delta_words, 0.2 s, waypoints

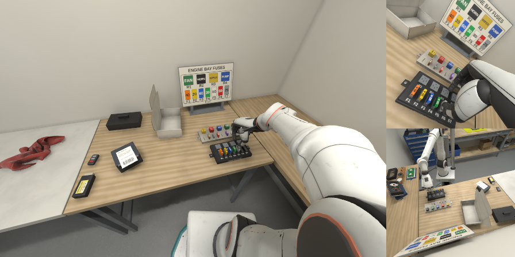R 241 538 456, 1 100 -4, -20 4 98, 19, tips 21 40 176, 22 98 178, 9 63 93, -14 59 82, -31 58 75. Base. Camera 641, 0 69 72, 100 0 0

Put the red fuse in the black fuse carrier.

R left 28 up 4 away 38 tipaway 1 ccw 1 open 2t500498501i500499500m499500509r500499506l501498507 B500500500
